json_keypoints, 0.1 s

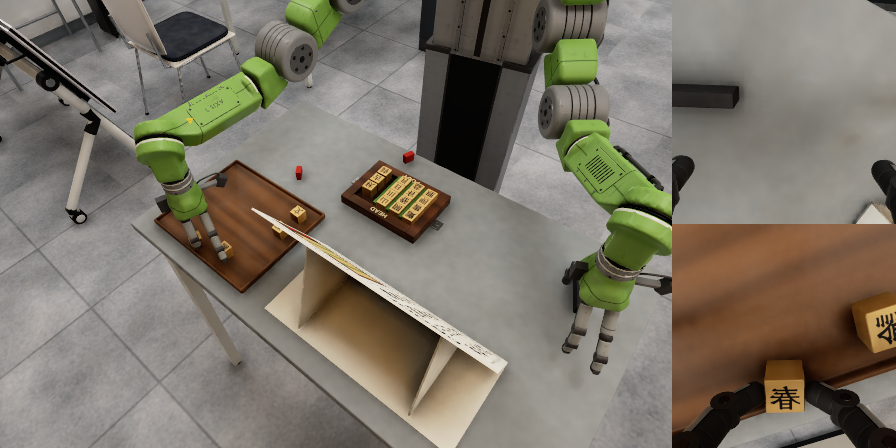R 651 -328 35, 0 0 -100, 49 87 0, 126, tips 18 -100 131, 18 104 128, -18 20 147, -18 -20 147. L 473 406 62, 0 0 -100, 97 25 0, 126, tips 18 99 131, 18 -103 128, -18 -68 146, -18 68 146. Base. Camera 986 284 782, -51 -38 -77, -53 85 -6
{"right": {"points": [651.2, -328.6, 155.2, 615.2, -391.8, 35.1, 687.4, -264.8, 35.4], "thumb": [18.4, -99.7, 131.0], "index": [18.4, 104.0, 127.7], "middle": [-18.4, 20.2, 146.9], "ring": [-18.4, -19.8, 146.9]}, "left": {"points": [473.6, 406.2, 182.4, 544.0, 423.9, 62.2, 402.6, 387.3, 62.7], "thumb": [18.4, 98.8, 130.8], "index": [18.4, -103.5, 128.2], "middle": [-18.4, -67.6, 146.5], "ring": [-18.4, 67.5, 146.4]}, "base": [0.0, 0.0, 0.000]}

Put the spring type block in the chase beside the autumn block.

{"right": {"thumb": [18.4, -99.6, 131.1], "index": [18.4, 103.8, 127.9], "middle": [-18.4, 13.0, 145.9], "ring": [-18.4, -13.0, 145.8]}, "left": {"points": [473.4, 406.3, 182.4, 543.8, 424.0, 62.2, 402.4, 387.4, 62.7], "thumb": [18.4, 98.9, 131.2], "index": [18.4, -103.2, 128.3], "middle": [-18.4, -67.8, 146.3], "ring": [-18.4, 66.6, 146.5]}, "base": [0.1, 0.0, 0.000]}
